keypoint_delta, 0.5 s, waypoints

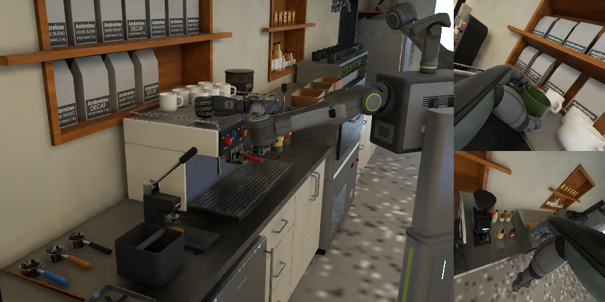R 583 9 2366, 0 100 0, -32 0 95, 114, tips 18 -13 147, 25 124 148, 5 125 149, -15 125 145, -33 123 122. L -98 421 1986, -71 24 67, 71 27 65, 74, tips 18 -9 148, 25 -104 149, 5 -100 149, -15 -96 145, -33 -98 130. Camera 892, 0 31 95, 100 0 0

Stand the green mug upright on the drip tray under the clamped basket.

R500500500t500500500 L524476505482496486507504502t503465495i500522499m500509499r500503500l500500500
